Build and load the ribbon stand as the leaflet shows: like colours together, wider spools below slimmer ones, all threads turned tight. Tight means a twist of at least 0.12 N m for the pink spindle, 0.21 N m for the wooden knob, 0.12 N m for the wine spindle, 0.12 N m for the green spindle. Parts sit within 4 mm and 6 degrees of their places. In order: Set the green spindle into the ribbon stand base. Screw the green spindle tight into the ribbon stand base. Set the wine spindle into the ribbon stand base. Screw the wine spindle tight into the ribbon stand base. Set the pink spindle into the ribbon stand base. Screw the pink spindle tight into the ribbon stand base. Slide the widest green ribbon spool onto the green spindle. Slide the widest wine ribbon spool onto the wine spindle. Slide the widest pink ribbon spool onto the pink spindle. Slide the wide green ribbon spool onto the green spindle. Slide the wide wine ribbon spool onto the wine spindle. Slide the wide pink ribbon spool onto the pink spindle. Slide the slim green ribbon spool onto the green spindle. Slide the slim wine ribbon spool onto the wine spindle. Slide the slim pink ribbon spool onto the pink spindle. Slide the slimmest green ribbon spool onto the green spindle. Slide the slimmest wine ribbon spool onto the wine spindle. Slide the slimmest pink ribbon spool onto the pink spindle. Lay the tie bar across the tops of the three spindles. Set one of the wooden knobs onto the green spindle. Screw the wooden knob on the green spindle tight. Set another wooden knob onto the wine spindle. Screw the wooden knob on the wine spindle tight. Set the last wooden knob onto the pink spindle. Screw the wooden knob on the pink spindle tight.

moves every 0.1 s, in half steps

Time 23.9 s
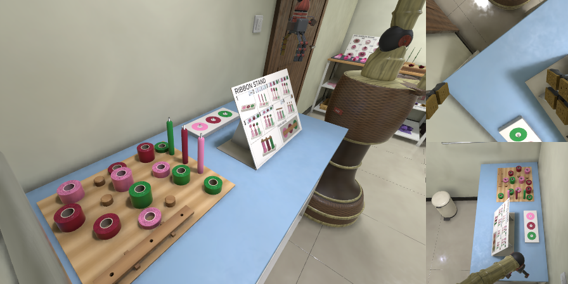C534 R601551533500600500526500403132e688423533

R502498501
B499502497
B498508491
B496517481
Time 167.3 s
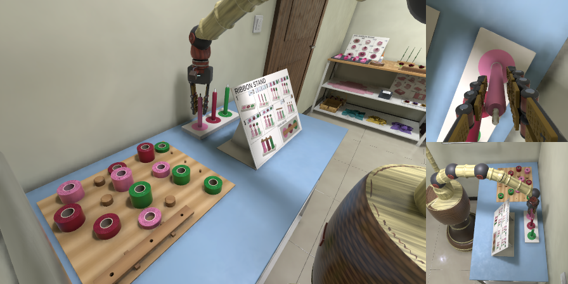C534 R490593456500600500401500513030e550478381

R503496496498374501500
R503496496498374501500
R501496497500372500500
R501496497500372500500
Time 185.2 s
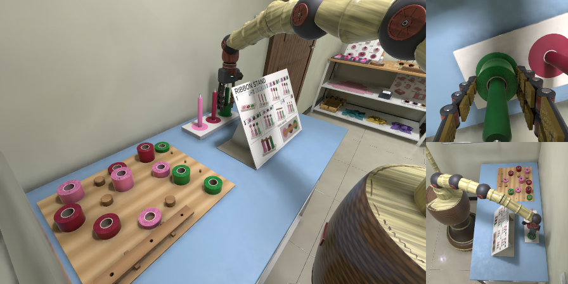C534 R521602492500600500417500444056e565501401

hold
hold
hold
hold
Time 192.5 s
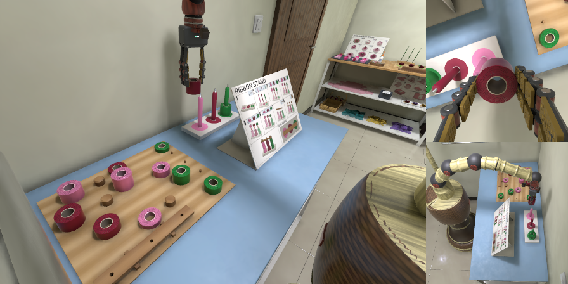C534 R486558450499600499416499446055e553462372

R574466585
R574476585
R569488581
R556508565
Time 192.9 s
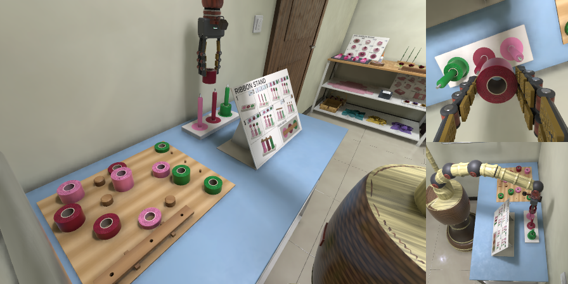C534 R501553468500600499416499446055e559466382

R540526544
R522530520
R509522504
R503508496
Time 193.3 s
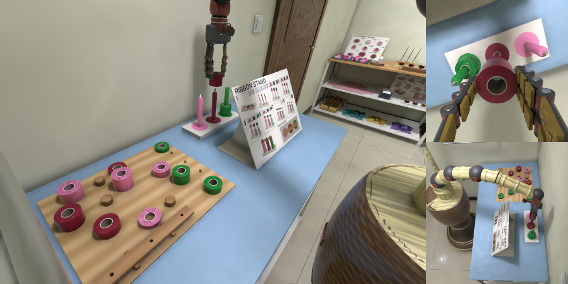C534 R506559474500600500416500446055e561470386

hold
hold
hold
R501498497
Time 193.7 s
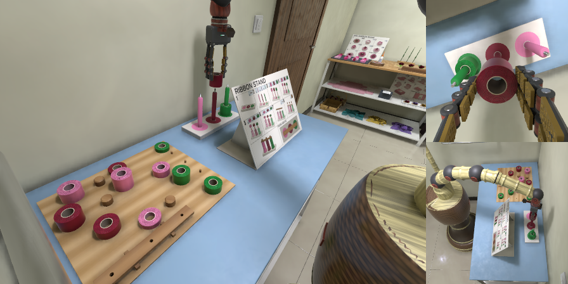C534 R506559474500600500416500446055e561470386

hold
R500502496
R500510496
R500524496
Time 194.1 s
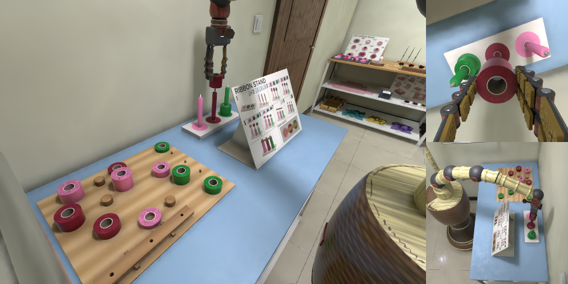C534 R506561474500600500416500446055e561471386

R500532496
R500538496
R502540495
R502550495
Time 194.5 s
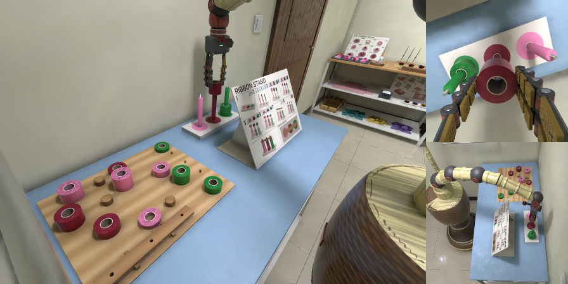C534 R506569474500600500416500446055e560474387

R503564496
R501578497
R501582497
R500578496
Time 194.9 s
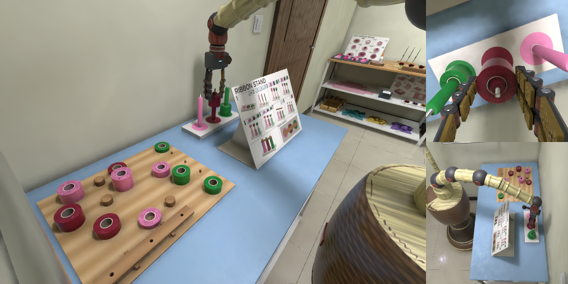C534 R506585474500600499416500446055e559481389

R502574495
R502562495
R503548496
R501530497
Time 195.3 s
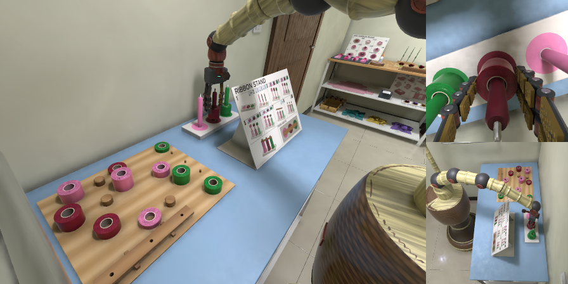C534 R506599474500600500416500446055e557488391

R503518496
R501508497
hold
hold
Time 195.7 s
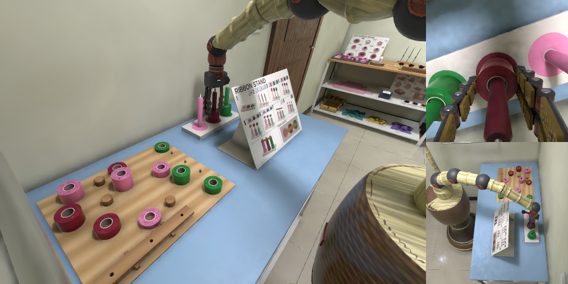C534 R506602474500600500416500446055e557490392

R501498497500500500515
hold
hold
hold
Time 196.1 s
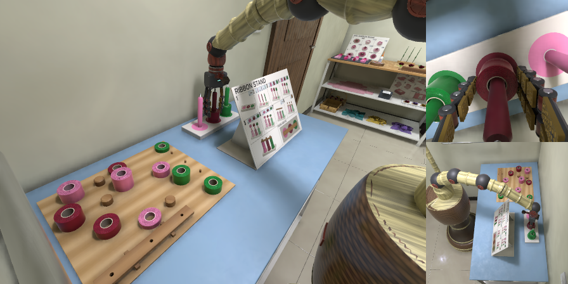C534 R506602474500600500416500446062e557491392

hold
hold
hold
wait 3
R502496495
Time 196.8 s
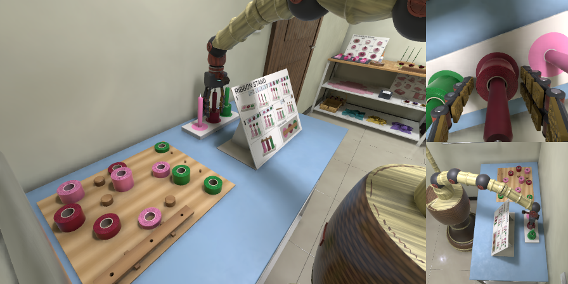C534 R506602474500600500416500446071e557490392

R501496493
hold
hold
hold
R500476496
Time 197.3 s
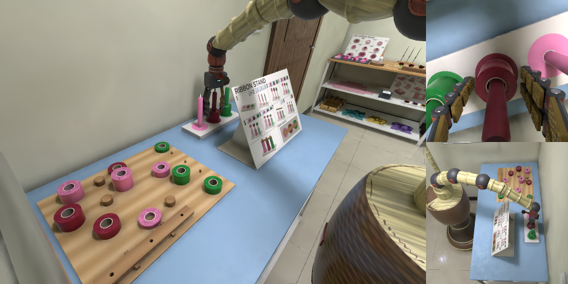C534 R506602474500600500416500446071e557490392

R500452496
R501416497
R503394496
R501380497
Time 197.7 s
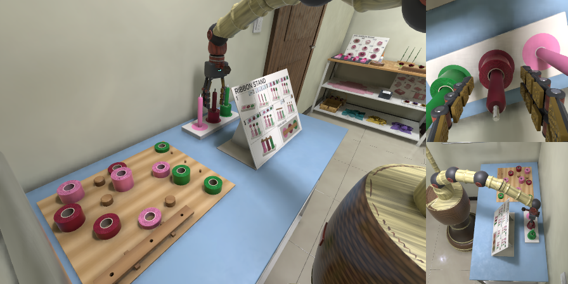C534 R506588474500600500416500446071e558482389

R498386492
R488402477
R473422455
R456448428
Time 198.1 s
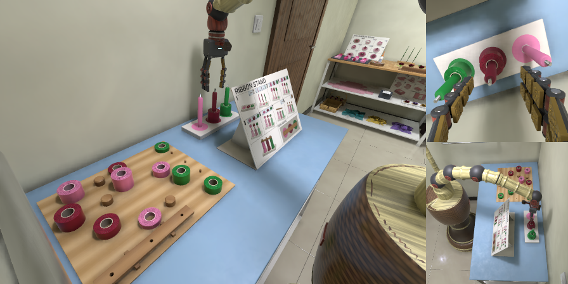C534 R503569470500600500416500446071e559471384

R446472409
R441494400
R442508402
R442516402
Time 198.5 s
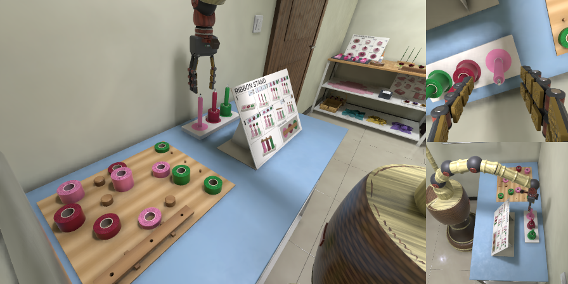C534 R491567451500600501416500446071e554463373

R443520404
R442524402
R443526404498502501500
R443526404
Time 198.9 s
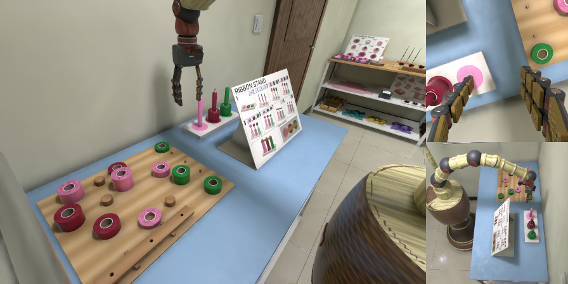C534 R479572431500600500416500446071e548460364

R443526404
R443528404
R442526406
R444528405
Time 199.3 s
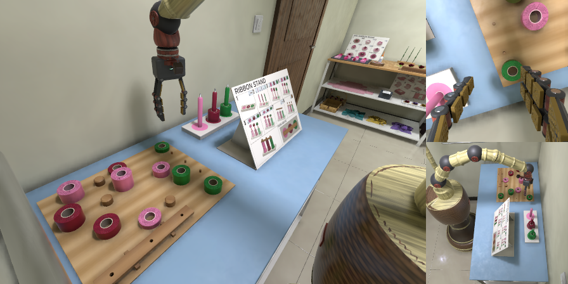C534 R466578412500600500415500447071e541461356

R444528405
R444526405
R444526405
R445526407500502500500
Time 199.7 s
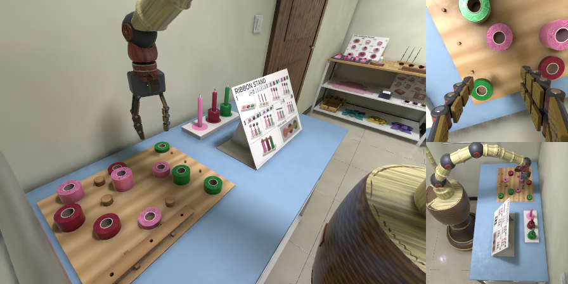C534 R454585393500600500415500447071e534464347

R445528407
R447526411
R449524416499500503500
R456518428
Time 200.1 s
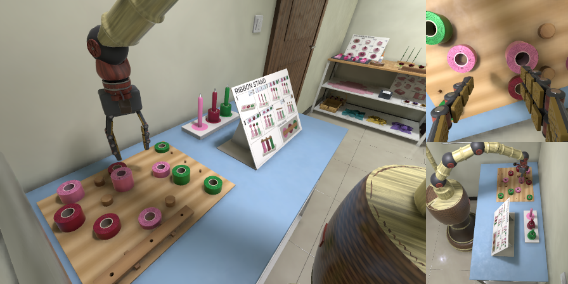C534 R442591374501600501415501448071e526469339

R467514443
R479508461
R489504476
R496500489
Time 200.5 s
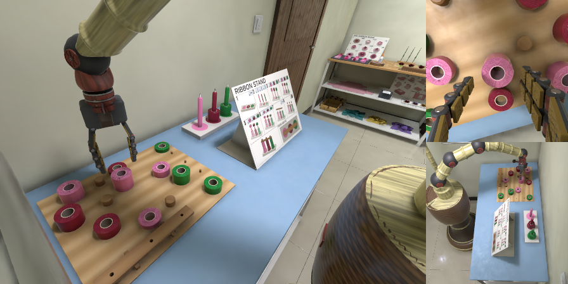C534 R436594365500600500415501448071e523471334

hold
hold
hold
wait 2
R506498503
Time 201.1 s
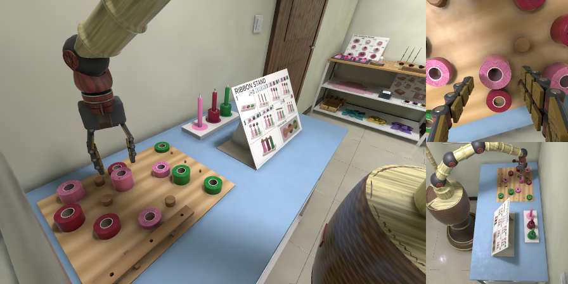C534 R436594365500600500415500448071e522472334

hold
hold
hold
R503508501
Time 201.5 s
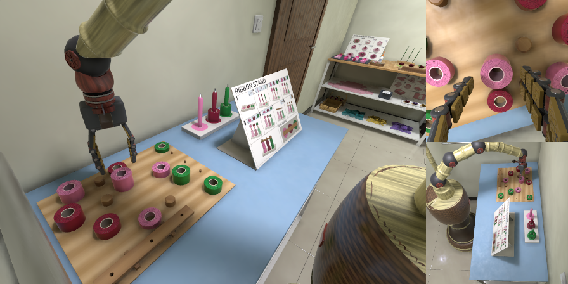C534 R436594365500600500415500448071e523472335

R504522503
R504540503500502500500
R502546504
R503542501500502500500
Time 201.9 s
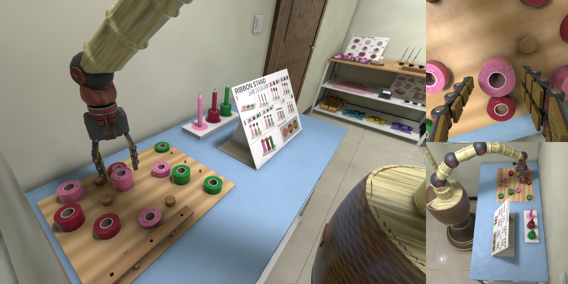C534 R436603366501600500414501449071e521476336

R504528500500502500478
R503512501
R504506500
R503500501
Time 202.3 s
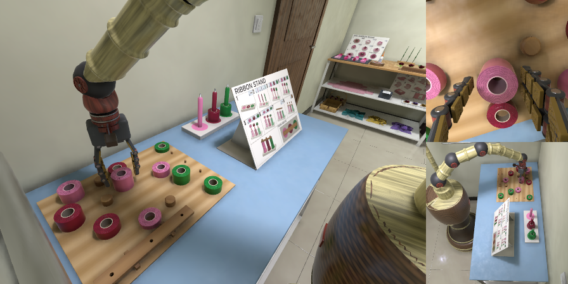C534 R436607366501600500414501449070e520479336

hold
Re499520498
hold
hold
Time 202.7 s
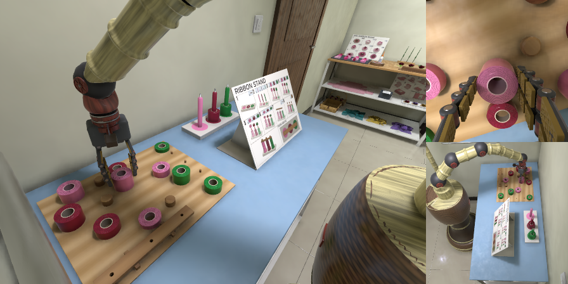C534 R436607366501600500414501449056e520480336

hold
R503474501501500502490
R505450504
R512418518
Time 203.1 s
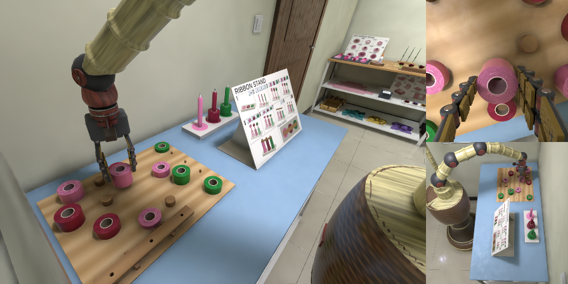C534 R437601366500600501414500449056e521477335

R527406537
R538406561
R548420579
R553434589
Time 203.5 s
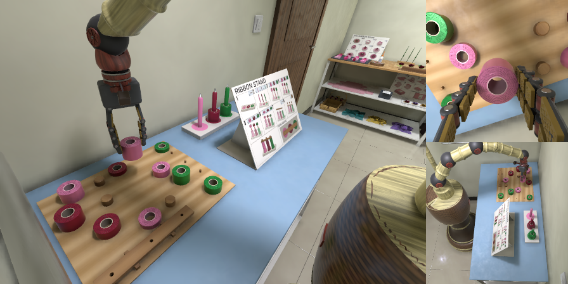C534 R444584379499600500414500449056e529466339

R558444594499500498500
R561452594
R560456597
R560458597
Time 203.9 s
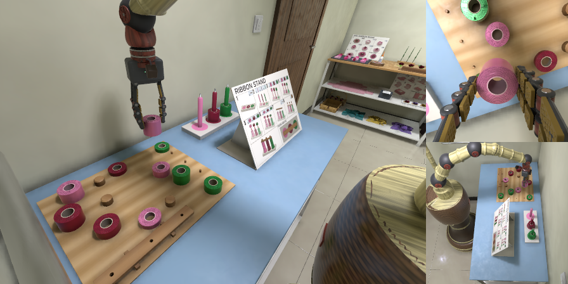C534 R456575399500600500414500449056e537460348

R561462599
R561464599
R562464601
R561464599
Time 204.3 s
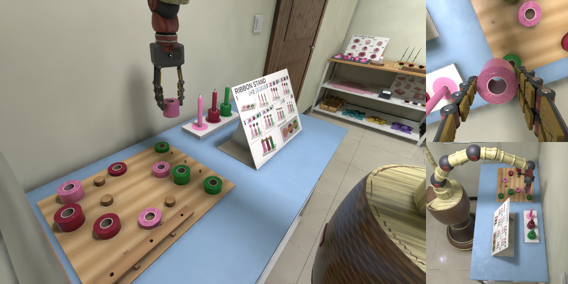C534 R468568419500600500414500449056e544458356

R563464598
R563464598
R563464598
R557464596
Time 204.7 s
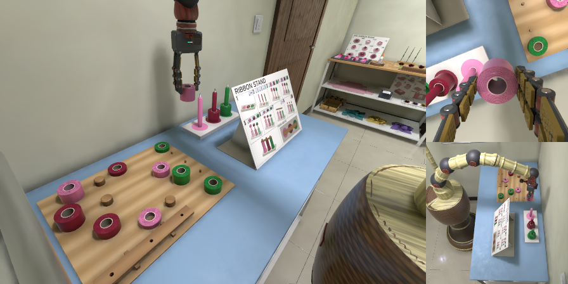C534 R481561439500600500414500449056e550459366

R556468590
R548478576
R540486560
R525500537
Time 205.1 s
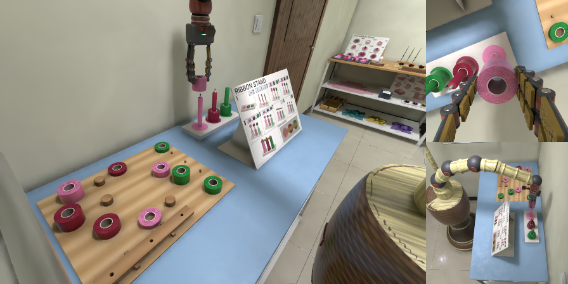C534 R490558455500600500414500449056e554462374

R513508516
R504508503
hold
hold
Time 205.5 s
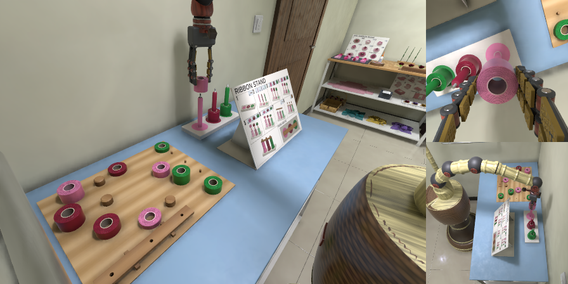C534 R491559456500600500414500449056e555464376

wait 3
R500496496
R499496494
hold
R502496495
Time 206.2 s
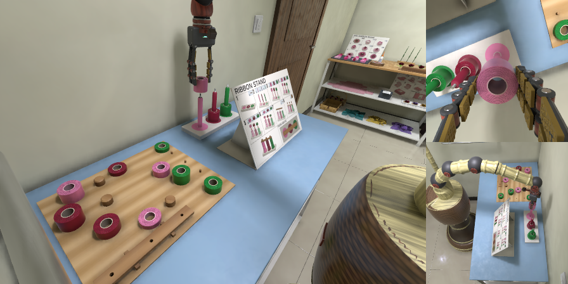C534 R490560456500600500414500449056e554464375

hold
hold
R501506497
R501518497
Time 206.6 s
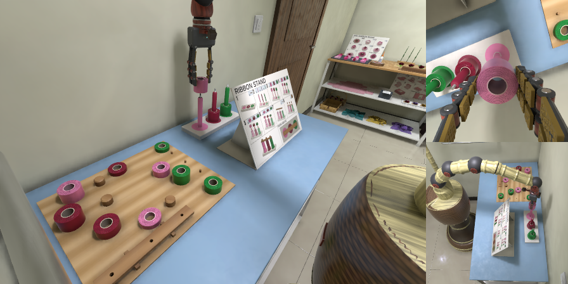C534 R491561456500600500414500449056e554464375

R502530495
R500534496
R502538495
R503544496
